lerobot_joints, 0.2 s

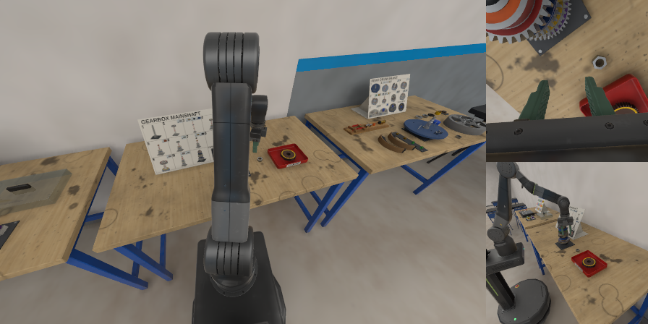R joints 12 36 83 0 62 -81, 541 -169 161, 0 0 -100, 93 -36 0, 46. Torso joints 483. Camera -88 -13 688, 70 -10 -70, -14 -99 0
{"j1.pos": 12.0, "j2.pos": 35.9, "j3.pos": 82.6, "j4.pos": 0.1, "j5.pos": 61.5, "j6.pos": -81.1, "grip.pos": 42, "t1.pos": 483.2}

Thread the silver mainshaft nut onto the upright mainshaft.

{"j1.pos": 13.9, "j2.pos": 42.8, "j3.pos": 77.5, "j4.pos": 0.1, "j5.pos": 59.9, "j6.pos": -89.4, "grip.pos": 42, "t1.pos": 483.2}
